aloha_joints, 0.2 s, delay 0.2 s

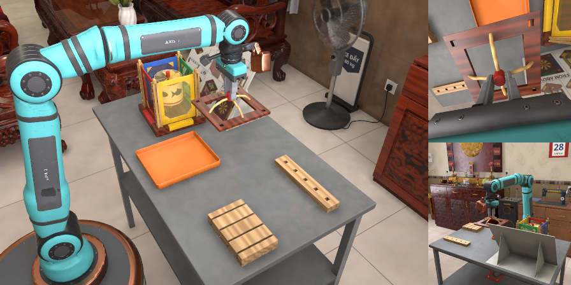R joints 24 4 89 0 87 -4, 646 -259 240, 0 0 -100, 33 94 0, 23. Base. Camera -209 -936 918, 58 51 -63, 65 -76 -1
[0.416, 0.069, 1.553, -0.003, 1.515, -0.077, 0.21, 0.000, 0.000, 0.000]

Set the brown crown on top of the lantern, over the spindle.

[0.293, 0.009, 1.503, -0.004, 1.626, 0.060, 0.09, 0.000, 0.000, 0.000]
